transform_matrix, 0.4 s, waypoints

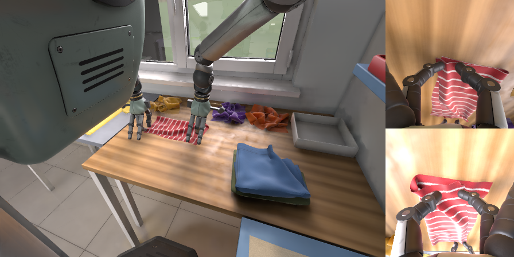R 515 -75 32, 1 9 -100, -100 -6 -1, 26, tips 0 -23 145, 23 101 131, 0 21 147, -23 102 129. L 479 177 20, 1 -10 -99, 100 5 0, 17, tips 0 18 145, 23 -102 129, 0 -16 146, -23 -103 129. Base. Camera -86 -279 482, 76 30 -58, 33 -94 -5
right matrix: 0.057 -0.998 0.009 0.515 -0.994 -0.056 0.092 -0.075 -0.091 -0.014 -0.996 0.032; gripper: 0.026; thumb: 0.000 -0.023 0.145; index: 0.023 0.101 0.131; middle: 0.000 0.021 0.147; ring: -0.023 0.102 0.129
left matrix: -0.048 0.999 0.010 0.479 0.993 0.049 -0.105 0.177 -0.105 0.005 -0.994 0.020; gripper: 0.017; thumb: 0.000 0.018 0.145; index: 0.023 -0.102 0.129; middle: 0.000 -0.016 0.146; ring: -0.023 -0.103 0.129
base: 0.000 0.000 0.000

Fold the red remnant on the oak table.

right matrix: 0.057 -0.998 0.010 0.518 -0.994 -0.056 0.092 -0.076 -0.091 -0.015 -0.996 0.027; thumb: 0.000 -0.022 0.145; index: 0.023 0.103 0.130
left thumb: 0.000 0.019 0.146; middle: 0.000 -0.016 0.147
